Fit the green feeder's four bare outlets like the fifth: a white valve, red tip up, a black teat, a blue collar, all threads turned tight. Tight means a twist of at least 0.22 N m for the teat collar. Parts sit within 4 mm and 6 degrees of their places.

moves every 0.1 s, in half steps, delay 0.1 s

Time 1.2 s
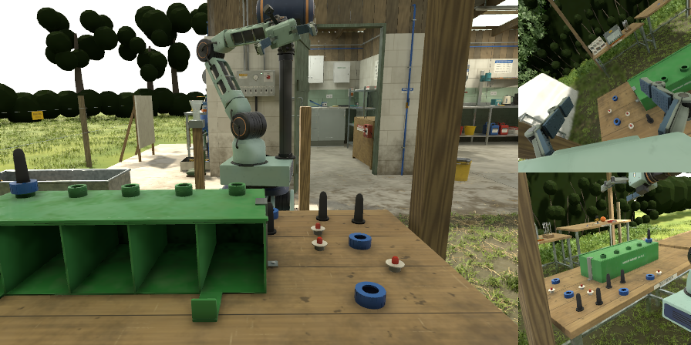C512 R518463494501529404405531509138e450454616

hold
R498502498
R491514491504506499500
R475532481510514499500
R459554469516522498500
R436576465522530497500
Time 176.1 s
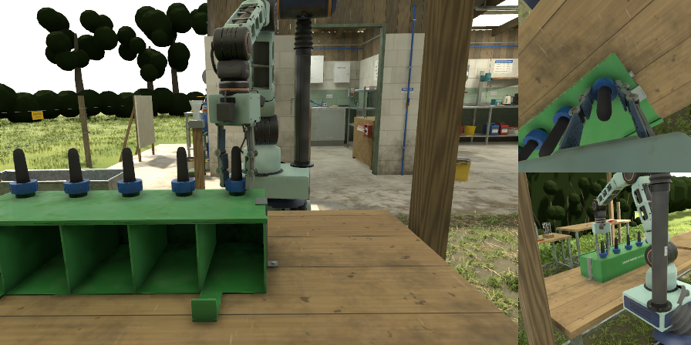C512 R485544430500600501592501461049e502443510

R500484500498622500500
R500486500498620500500e516498502
R500486500500620500500
R500486500500622500500
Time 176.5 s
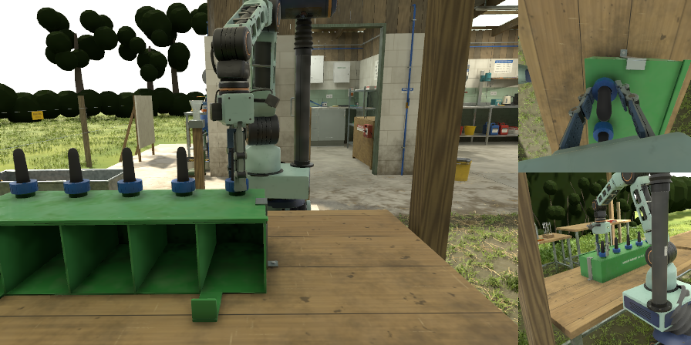C512 R486544430500600501518501402048e504443510

R500486500500620500500
R500486500500622500500
R500486500500622500500
R500486502500622500500
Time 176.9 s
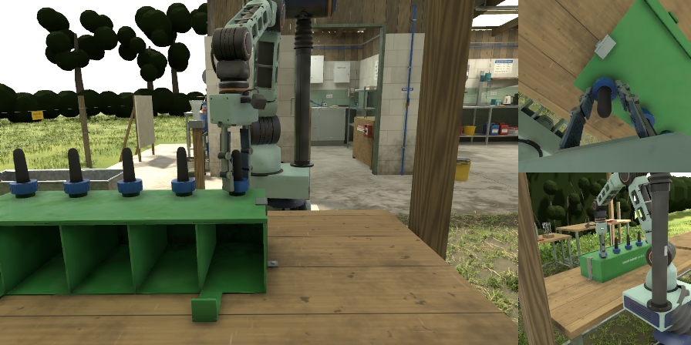C512 R486544430500600500434500425048e507443509

R500486502500624500500
R500492502500618500500
R501496504500576502500
R501498504502532500500
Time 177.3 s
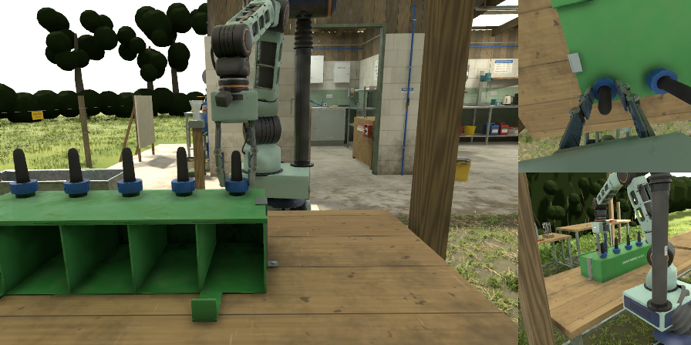C512 R486543429500600500400500500050e510443509

hold
hold
R501500504500504500516
hold
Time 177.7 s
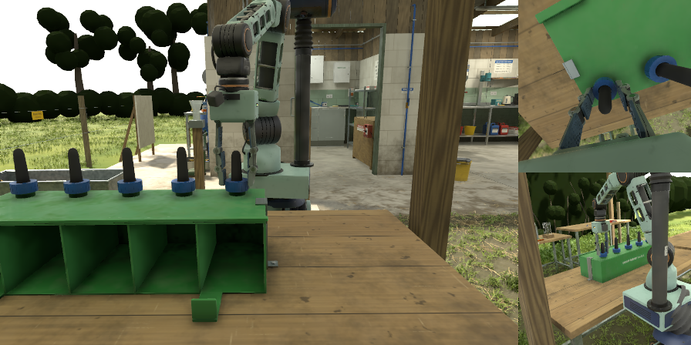C512 R485542429499600500401499513050e510443509

R500500502
hold
R500500500
hold
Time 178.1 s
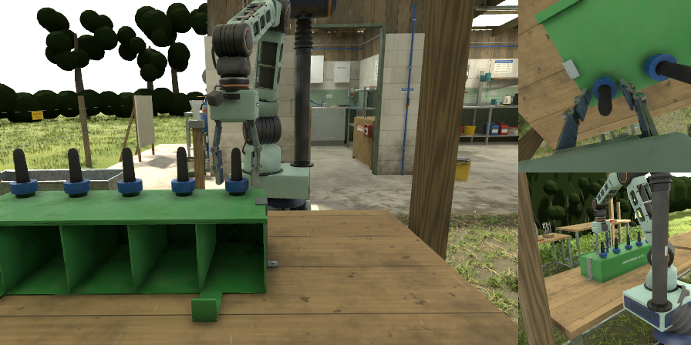C512 R486542430499600500401499514066e510443509

hold
R500478500500500500519
R500452500
R500424498
R499404492
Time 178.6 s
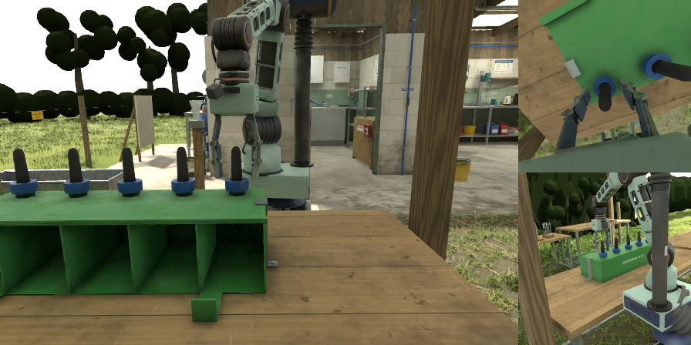C512 R486537430499600500401499514073e509442511

R498398484
R497402476
R497430468
R497462468
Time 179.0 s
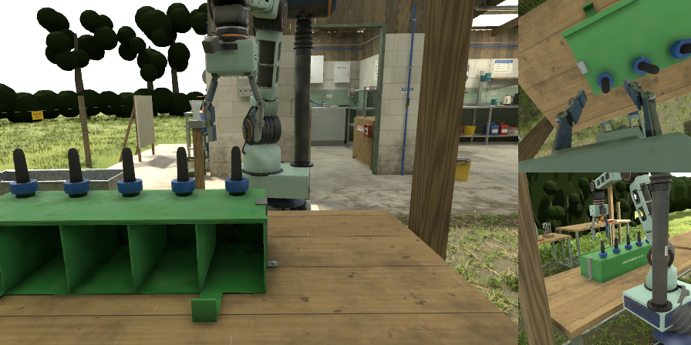C512 R485516427499600500401499515085e508442512

R499486480
R499496492
hold
hold
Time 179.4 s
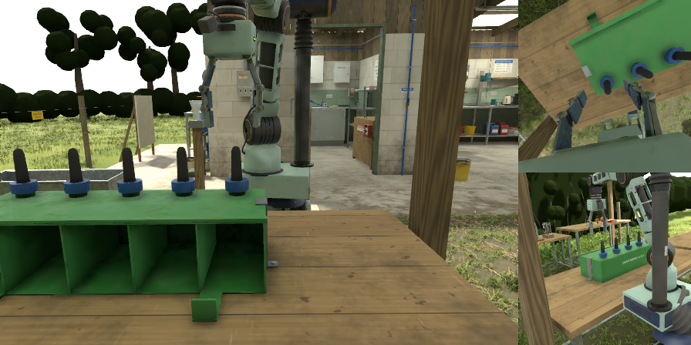C512 R485511423499600500401499515085e509444507

hold
hold
hold
hold
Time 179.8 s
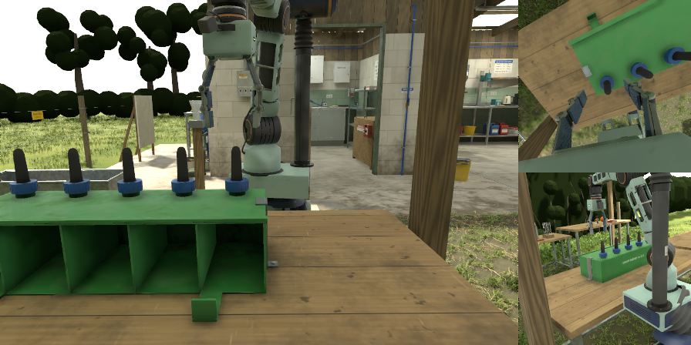C512 R485511422499600500401499515085e509444507

hold
hold
hold
hold
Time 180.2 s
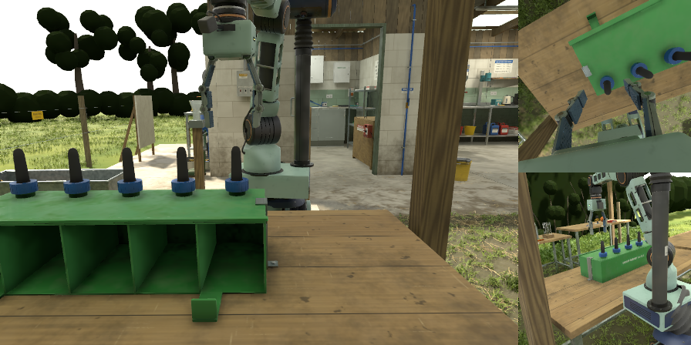C512 R485511422499600500401499515085e509444507

done
